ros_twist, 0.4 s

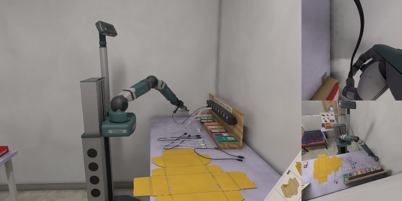R 612 606 81, 82 11 -56, -12 99 1, 0, tips 17 35 106, 19 56 108, 7 45 63. Base. Camera 285 -1303 580, -2 98 -20, 100 1 -3

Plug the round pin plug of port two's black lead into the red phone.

twist: {linear: {x: 0.026, y: 0.002, z: -0.003}, angular: {x: 0.01, y: -0.02, z: -0.01}}
gripper: {position: 0.000}
thumb: {thumb_x: -0.001, thumb_y: -0.019, thumb_z: 0.012}
index: {index_x: -0.003, index_y: 0.015, index_z: 0.010}
middle: {middle_x: 0.000, middle_y: 0.003, middle_z: -0.004}
cmd_vel: {linear: {x: 0.000, y: 0.000}, angular: {z: 0.000}}
